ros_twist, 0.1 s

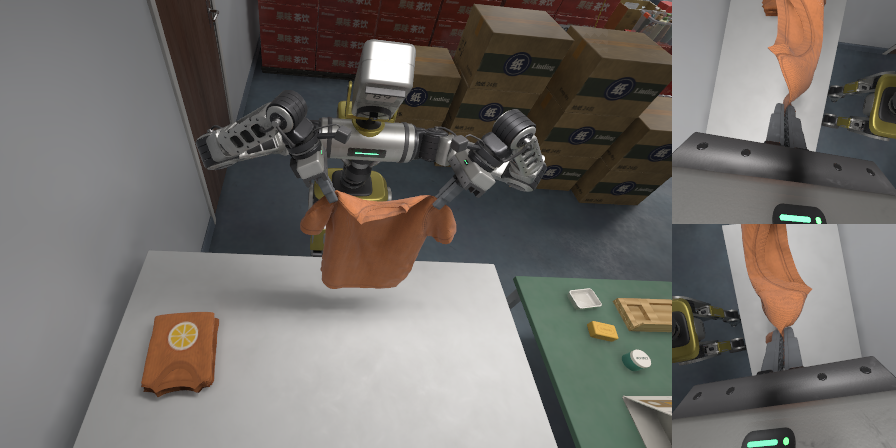R 412 -124 1330, 18 47 -86, 98 0 21, 4. L 415 122 1329, 18 -47 -86, -98 1 -21, 3. Base. Camera 934 -180 1892, -62 9 -78, 2 99 10

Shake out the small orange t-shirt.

right_twist: {linear: {x: 0.011, y: -0.003, z: -0.007}, angular: {x: 0.05, y: -0.07, z: 0.00}}
right_gripper: {position: 0.005}
left_twist: {linear: {x: 0.002, y: 0.000, z: -0.006}, angular: {x: 0.00, y: 0.00, z: 0.00}}
left_gripper: {position: 0.005}
cmd_vel: {linear: {x: 0.000, y: 0.000}, angular: {z: 0.00}}
